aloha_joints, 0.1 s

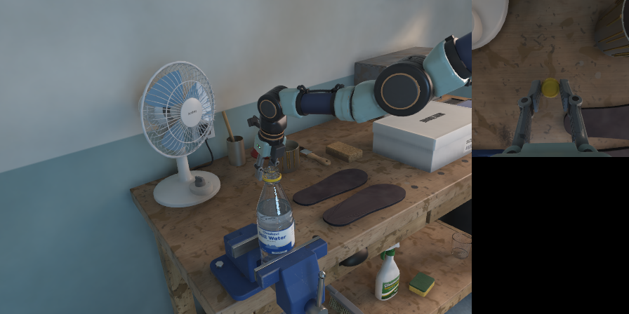R joints -19 48 36 -6 -67 -159, 629 197 68, 32 1 -95, 0 -100 0, 31. Torso joints 401. Camera -138 686 544, 81 -42 -42, -50 -86 -11
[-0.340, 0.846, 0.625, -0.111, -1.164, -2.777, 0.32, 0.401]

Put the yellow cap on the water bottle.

[-0.340, 0.859, 0.579, -0.113, -1.134, -2.773, 0.30, 0.423]
